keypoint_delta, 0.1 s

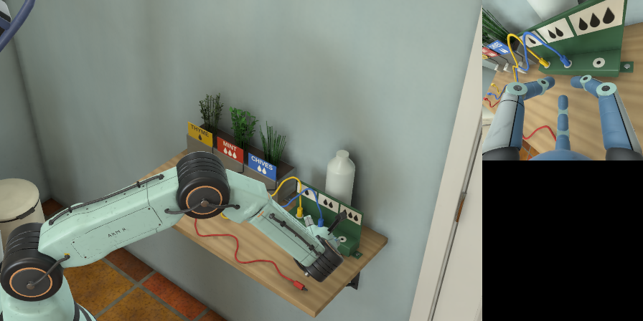R 184 1213 1242, 5 53 85, 37 78 -51, 31, tips 0 -23 146, 20 12 147, -21 13 147. Base. Camera 1290, 0 62 79, 100 0 0

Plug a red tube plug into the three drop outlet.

R506480501475546473480528470t500499500i500500500m501499500 B500500500
